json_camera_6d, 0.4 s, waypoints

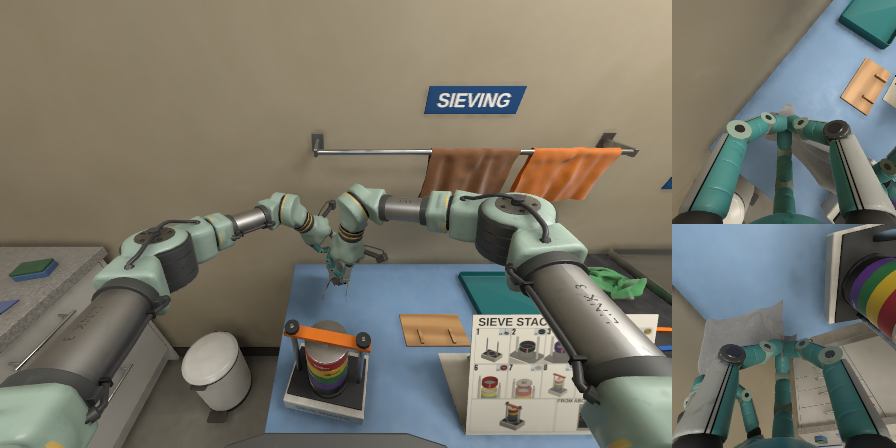R 15 142 681, -13 77 62, -78 31 -54, 1, tips 0 -10 145, 5 4 143, -8 3 144. L -2 63 783, 54 42 73, 81 -3 -58, 1, tips 0 10 144, 6 1 142, -9 -4 144. Base. Head 0 36. Camera 1556, 0 -81 -59
{"right": {"position": [0.015, 0.142, 0.681], "rotation": [0.611, 0.560, -0.560, -0.780, 0.307, -0.545], "gripper": 0.001, "thumb": [0.000, -0.010, 0.145], "index": [0.005, 0.004, 0.143], "middle": [-0.008, 0.003, 0.144]}, "left": {"position": [-0.002, 0.063, 0.783], "rotation": [0.226, -0.906, 0.359, 0.814, -0.027, -0.581], "gripper": 0.001, "thumb": [0.000, 0.010, 0.144], "index": [0.006, 0.001, 0.142], "middle": [-0.009, -0.004, 0.144]}, "base": [0.000, 0.000, 0.000], "head": [0.001, 0.627]}

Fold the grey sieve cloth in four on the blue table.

{"right": {"position": [0.015, 0.164, 0.697], "rotation": [0.611, 0.560, -0.560, -0.781, 0.307, -0.545], "gripper": 0.000, "thumb": [0.000, 0.001, 0.138], "index": [-0.006, -0.003, 0.135], "middle": [0.006, -0.003, 0.135]}, "left": {"position": [-0.002, 0.085, 0.800], "rotation": [0.226, -0.906, 0.359, 0.814, -0.027, -0.581], "gripper": 0.000, "thumb": [0.000, 0.001, 0.139], "index": [-0.006, 0.004, 0.135], "middle": [0.005, 0.003, 0.136]}, "base": [0.000, 0.000, 0.000], "head": [0.001, 0.625]}
